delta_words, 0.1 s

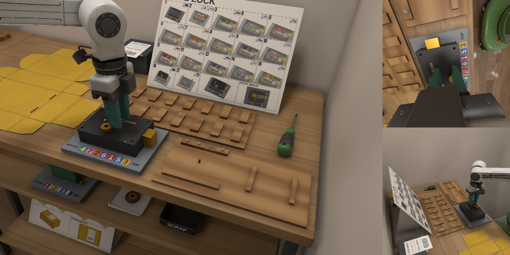R -148 427 600, 4 100 -1, -35 1 -94, 27. Base. Camera 1368, 2 60 80, 100 -4 0

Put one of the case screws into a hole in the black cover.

R right 56 up 2 away 6 tipleft 1 close 8 B500500500
